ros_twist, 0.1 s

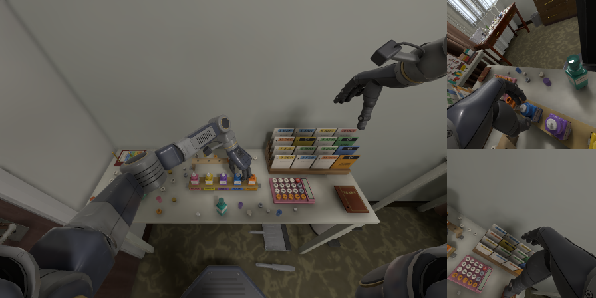R 484 -343 434, 0 0 -100, 100 0 0, 96, tips 15 -12 123, 21 106 124, 4 106 125, -13 107 122, -28 104 102. L 502 -65 96, 0 -1 -100, 63 78 -1, 34, tips 14 -22 124, 24 -72 126, 6 -70 125, -10 -41 59, -22 -41 53. Base. Head 0 48. Camera 113 -2 694, 67 0 -74, 0 -100 0

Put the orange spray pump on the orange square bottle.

right_twist: {linear: {x: 0.000, y: 0.000, z: 0.000}, angular: {x: 0.00, y: 0.00, z: 0.00}}
right_gripper: {position: 0.096}
right_thumb: {thumb_x: 0.000, thumb_y: 0.000, thumb_z: 0.000}
right_index: {index_x: 0.000, index_y: 0.000, index_z: 0.000}
right_middle: {middle_x: 0.000, middle_y: 0.000, middle_z: 0.000}
right_ring: {ring_x: 0.000, ring_y: 0.000, ring_z: 0.000}
right_little: {little_x: 0.000, little_y: 0.000, little_z: 0.000}
left_twist: {linear: {x: 0.000, y: 0.000, z: 0.000}, angular: {x: -0.01, y: 0.01, z: 0.04}}
left_gripper: {position: 0.035}
left_thumb: {thumb_x: 0.000, thumb_y: 0.000, thumb_z: 0.000}
left_index: {index_x: 0.000, index_y: 0.000, index_z: 0.000}
left_middle: {middle_x: 0.000, middle_y: 0.000, middle_z: 0.000}
left_ring: {ring_x: 0.000, ring_y: 0.000, ring_z: 0.000}
left_little: {little_x: 0.000, little_y: 0.000, little_z: 0.000}
cmd_vel: {linear: {x: 0.000, y: 0.000}, angular: {z: 0.00}}
head: {pan: 0.00, tilt: 0.00}
